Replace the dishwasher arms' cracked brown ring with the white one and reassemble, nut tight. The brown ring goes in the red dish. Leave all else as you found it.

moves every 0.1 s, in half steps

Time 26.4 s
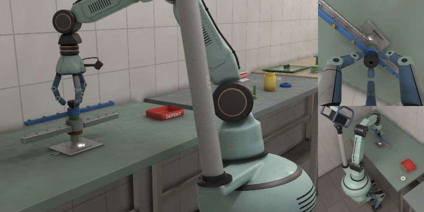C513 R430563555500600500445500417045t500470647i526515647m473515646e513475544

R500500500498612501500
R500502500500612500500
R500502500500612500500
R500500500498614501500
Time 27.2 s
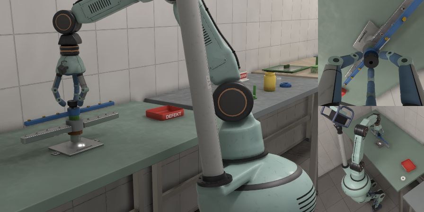C513 R430563555500600500422500563045t500470647i526515647m473515646e512475544

R500500500498612501500
R500500500498612501500
R500500500500612500500
R500502500500614500500
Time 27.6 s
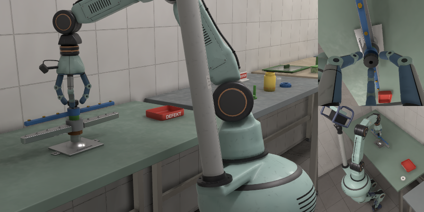C513 R430563555500600501496499600045t500470647i526515647m473515646e512476544

R500502500498612501500
R500500500498610501500
R500500500498610501500
R500500500498612501500
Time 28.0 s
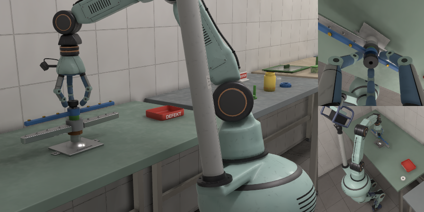C513 R430564555500600500571500571045t500470647i526515647m473515646e512476544

R500500500500610500500
R502500499500598500500
R500500500498580501500
R500500500498546501500
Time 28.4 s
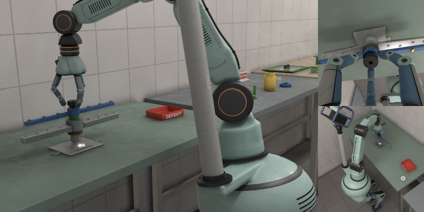C513 R430563556500600500599500512045t500470647i526515647m473515646e513475544

R500500500500516500500
hold
hold
R500500500500498500500t500505500i495497500m504498500
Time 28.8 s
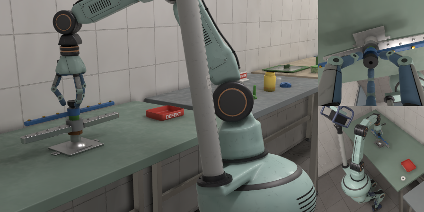C513 R430563555500600500600500509045t500470647i526515647m474515646e513475544

R500500500500496500500
R500500500500494500500t500505500i495497500m504498500
R500500500500494500500t500505500i495497500m504498500
R500500500500490500500t500505500i495497500m504498500
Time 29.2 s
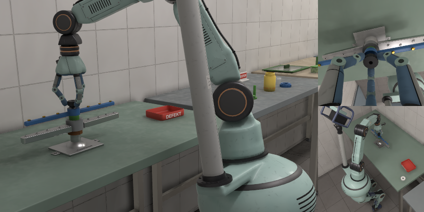C513 R430563555500600500599500514032t500476647i521512647m478513646e513475544

R500500500500478500500t500501500i495497500m504498500
R500500500502444499500i499499499m504498500
R500500500502408499500t500503499i497498499m501499500
R500500500502390499500t500509497i492494496m507496497
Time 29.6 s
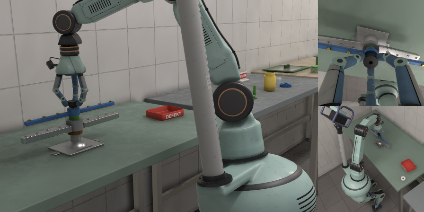C513 R430563555500600500580500560030t500476647i519512647m480511647e512476544

R500500500500388500500t500513495i486490493m512493494
R500500500500388500500t500515493i483488490m516492491
R502498499502388499500m516492492
R502498499502388499500t500514494
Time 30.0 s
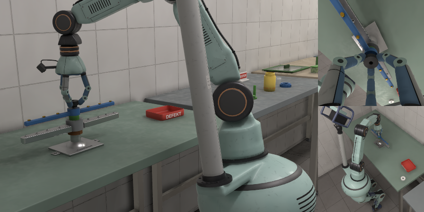C513 R430564555500600500510500600027t500478646i518512647m481511646e512476544

R500498500502388499500m515492493
R500498500500388500500i484488491
R500498500500388500500
R501498502502388499500
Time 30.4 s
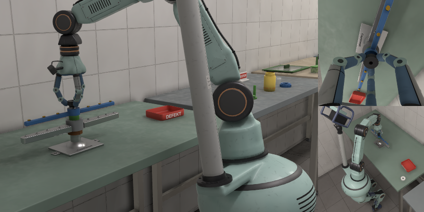C513 R430563555500600500433500574027t500478646i518512647m481511646e512476544

R502498499502388499500
R502498499502386499500
R501496502502386499500
R500496500502388499500
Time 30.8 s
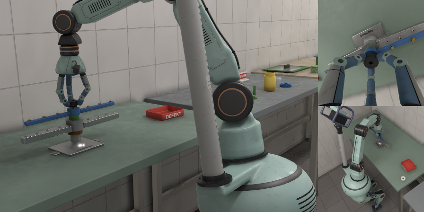C513 R430563555500600500400500500027t500478646i518512647m481511646e512476544

R500496500502390499500
R500496500500388500500i484487491m516492492
R500496500500386500500
R503496501502388499500
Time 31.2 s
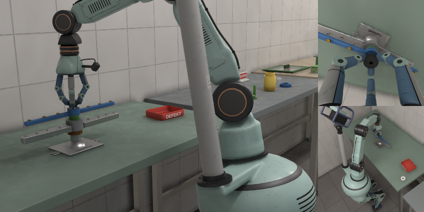C513 R430563555500600500433500426027t500478646i518512647m481511646e512476544

R502496499503388501500
R500496500502388499500
R501496502502388499500
R500496500500388500500
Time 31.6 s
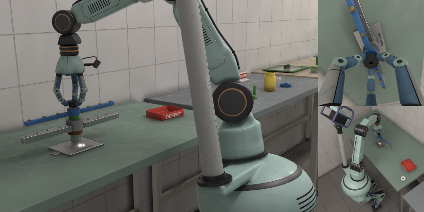C513 R430563555500600500510500401027t500478646i518512647m481511646e512476544

R502496499500388500500
R502496499503388501500
R502496499503388501500
R501494502500400500500
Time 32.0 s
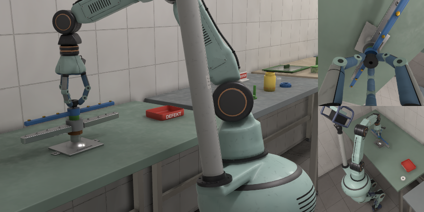C513 R430563555500600500580500440027t500478647i518511647m481511646e513475544

R501494502500418500500
R500496500500450500500
Ri485487491
hold
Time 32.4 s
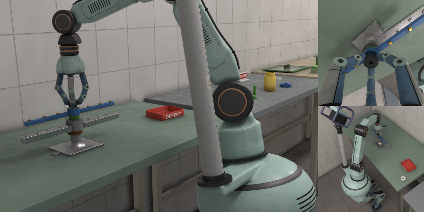C513 R430563555500600500594500467027t500478647i518511647m481511646e512476544

hold
R501496502501502502500t500507497i492493496m508496496
R501496502501506502500t500501500i499500500m500499500
R500496500500514500500t500498500i502501500m498501500
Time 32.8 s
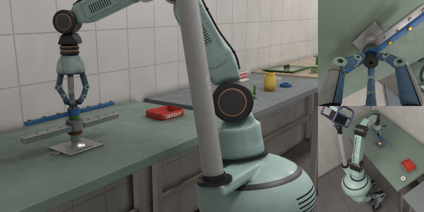C513 R430563555499600500593501463030t500477647i519512647m480512647e513475544

R500496500499528498500t500496500i503502500m496502500
R500498500500562500500t500493499i507504499m494503499
R502500499500594500500m494503500
R502502499498608501500t500496500i504502500m496502500
